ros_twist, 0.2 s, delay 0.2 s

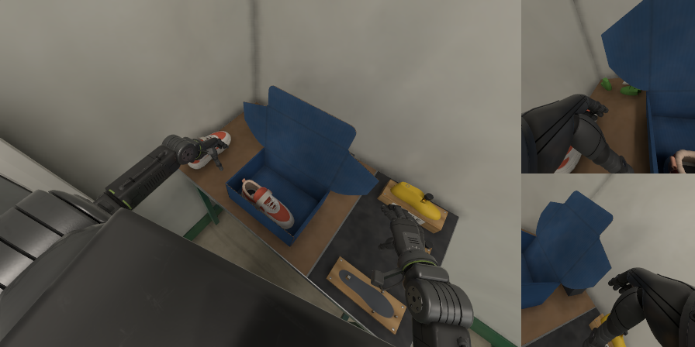R 409 -174 255, 44 12 -89, 86 23 46, 81, tips 13 -10 103, 18 89 104, 3 90 105, -11 90 102, -24 88 86. L 484 353 163, 15 -40 -90, -93 -36 0, 81, tips 13 10 103, 18 -88 105, 4 -89 105, -11 -90 102, -24 -88 86. Base. Head 25 57. Camera 114 31 790, 49 23 -84, 43 -90 0

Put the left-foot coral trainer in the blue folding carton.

right_twist: {linear: {x: 0.000, y: 0.000, z: 0.000}, angular: {x: 0.00, y: 0.00, z: 0.00}}
right_gripper: {position: 0.081}
right_thumb: {thumb_x: 0.000, thumb_y: 0.000, thumb_z: 0.000}
right_index: {index_x: 0.000, index_y: 0.000, index_z: 0.000}
right_middle: {middle_x: 0.000, middle_y: 0.000, middle_z: 0.000}
right_ring: {ring_x: 0.000, ring_y: 0.000, ring_z: 0.000}
right_little: {little_x: 0.000, little_y: 0.000, little_z: 0.000}
left_twist: {linear: {x: 0.021, y: 0.124, z: -0.026}, angular: {x: 0.01, y: 0.02, z: 0.66}}
left_gripper: {position: 0.081}
left_thumb: {thumb_x: 0.000, thumb_y: 0.000, thumb_z: 0.000}
left_index: {index_x: 0.000, index_y: 0.000, index_z: 0.000}
left_middle: {middle_x: 0.000, middle_y: 0.000, middle_z: 0.000}
left_ring: {ring_x: 0.000, ring_y: 0.000, ring_z: 0.000}
left_little: {little_x: 0.000, little_y: 0.000, little_z: 0.000}
cmd_vel: {linear: {x: 0.000, y: 0.000}, angular: {z: 0.00}}
head: {pan: 0.00, tilt: 0.00}
